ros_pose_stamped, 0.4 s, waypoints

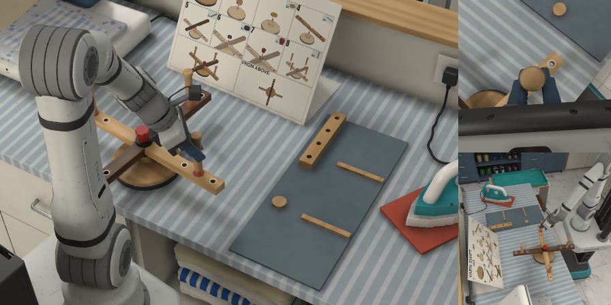R 405 59 144, 39 -31 -87, -62 -78 0, 17. Camera -427 -718 1261, 55 45 -70, 62 -78 -2
pose: {position: {x: 0.4054, y: 0.0589, z: 0.1435}, orientation: {x: 0.912, y: -0.320, z: 0.243, w: 0.085}}
gripper: {position: 0.0170}

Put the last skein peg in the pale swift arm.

pose: {position: {x: 0.4051, y: 0.0587, z: 0.1352}, orientation: {x: 0.912, y: -0.320, z: 0.244, w: 0.085}}
gripper: {position: 0.0000}
